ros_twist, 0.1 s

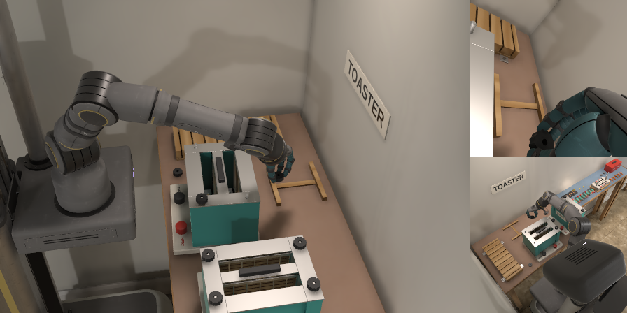R 516 -123 150, 0 0 -100, 72 69 0, 18, tips 13 25 104, 18 55 105, 3 56 105. Base. Camera 256 -1022 1009, 13 75 -65, 99 -17 0

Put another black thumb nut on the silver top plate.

twist: {linear: {x: -0.090, y: 0.141, z: 0.094}, angular: {x: -0.03, y: -0.01, z: 1.29}}
gripper: {position: 0.004}
thumb: {thumb_x: 0.000, thumb_y: 0.000, thumb_z: 0.000}
index: {index_x: 0.000, index_y: 0.000, index_z: 0.000}
middle: {middle_x: 0.000, middle_y: 0.000, middle_z: 0.000}
cmd_vel: {linear: {x: 0.000, y: 0.000}, angular: {z: 0.00}}
